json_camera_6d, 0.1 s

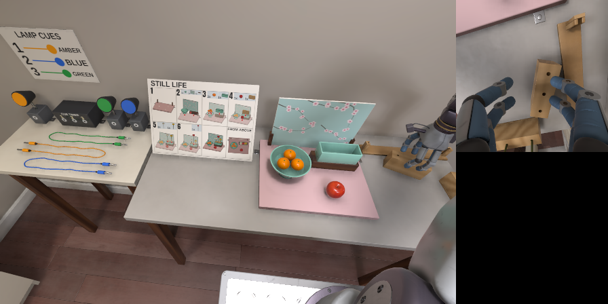R 667 22 773, 0 64 76, 33 -72 61, 60, tips 19 -38 147, 18 38 147, -18 38 147, -18 -38 146. Base. Camera 703, 0 -64 -77
{"arm": {"position": [0.667, 0.022, 0.773], "rotation": [-0.945, -0.252, 0.208, 0.326, -0.722, 0.610], "gripper": 0.060, "thumb": [0.019, -0.038, 0.147], "index": [0.018, 0.038, 0.147], "middle": [-0.018, 0.038, 0.147], "ring": [-0.018, -0.038, 0.146]}, "base": [0.000, 0.000, 0.000]}

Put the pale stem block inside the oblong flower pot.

{"arm": {"position": [0.691, 0.011, 0.784], "rotation": [-0.891, -0.347, 0.294, 0.455, -0.682, 0.572], "gripper": 0.060, "thumb": [0.019, -0.038, 0.147], "index": [0.018, 0.038, 0.147], "middle": [-0.018, 0.039, 0.147], "ring": [-0.018, -0.038, 0.146]}, "base": [0.000, 0.000, 0.000]}
